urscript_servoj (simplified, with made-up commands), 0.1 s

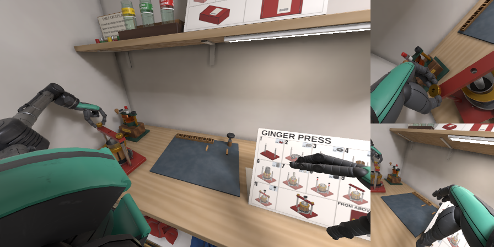R joints 65 65 -61 131 106 -29 -3, 375 1 272, -4 64 -77, 49 68 54, 96, tips 15 -12 123, 21 106 124, 4 106 125, -13 107 122, -28 104 102. L joints 95 109 -75 42 110 -79 -57, 161 825 228, 0 0 -100, -98 -20 0, 25, tips 17 -27 124, 24 -66 125, 6 -66 125, -9 -40 58, -21 -40 53. Torso joints 295. Base. Head 46 26. Camera 98 66 527, 59 64 -48, 71 -70 -5
right: servoj([1.1409, 1.1289, -1.0590, 2.2840, 1.8549, -0.5040, -0.0560])
right: rq_move(0)
right: set_thumb([0.015, -0.012, 0.123])
right: set_index([0.021, 0.106, 0.124])
right: set_middle([0.004, 0.106, 0.125])
right: set_ring([-0.013, 0.107, 0.122])
right: set_little([-0.028, 0.104, 0.102])
left: servoj([1.6523, 1.9065, -1.3166, 0.7284, 1.9154, -1.3821, -0.9965])
left: rq_move(190)
left: set_thumb([0.017, -0.027, 0.124])
left: set_index([0.024, -0.066, 0.125])
left: set_middle([0.006, -0.066, 0.125])
left: set_ring([-0.009, -0.040, 0.058])
left: set_little([-0.021, -0.040, 0.053])
set_torso([0.295])
set_base([0.000, 0.000, 0.0000])
set_head([0.7989, 0.4517])

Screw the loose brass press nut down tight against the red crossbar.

right: servoj([1.1398, 1.1308, -1.0578, 2.2852, 1.8578, -0.5038, -0.0584])
left: servoj([1.6190, 2.0508, -1.3724, 1.0096, 1.8478, -1.1843, -0.6196])
left: rq_move(185)
left: set_thumb([0.017, -0.026, 0.124])
left: set_index([0.024, -0.069, 0.125])
left: set_middle([0.006, -0.069, 0.125])
left: set_ring([-0.010, -0.040, 0.057])
set_base([0.000, 0.000, -0.0001])
set_head([0.7967, 0.4503])
